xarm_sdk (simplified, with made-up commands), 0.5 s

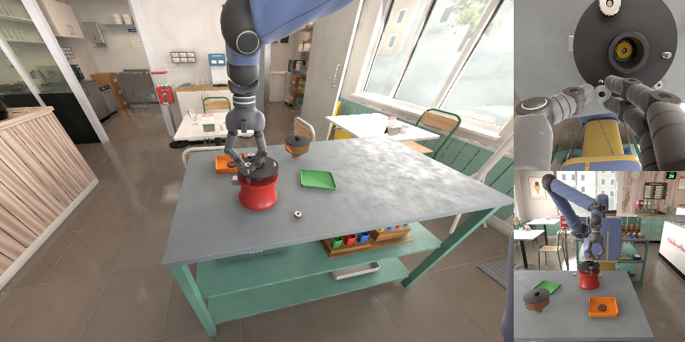R 618 -40 1043, 0 0 -100, -15 -99 0, 11, tips 0 -17 176, 15 16 178, -15 16 178. Camera 143 -15 1336, 82 -10 -57, -12 -99 0
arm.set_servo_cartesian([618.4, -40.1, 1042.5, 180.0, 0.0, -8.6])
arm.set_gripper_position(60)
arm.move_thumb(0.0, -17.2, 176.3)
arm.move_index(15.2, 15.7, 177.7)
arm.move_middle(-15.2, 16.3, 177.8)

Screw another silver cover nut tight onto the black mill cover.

arm.set_servo_cartesian([623.1, -40.5, 1034.6, 180.0, -0.1, -8.6])
arm.set_gripper_position(0)
arm.move_thumb(0.0, -3.4, 171.0)
arm.move_index(15.2, 5.1, 173.3)
arm.move_middle(-15.2, 5.3, 173.3)
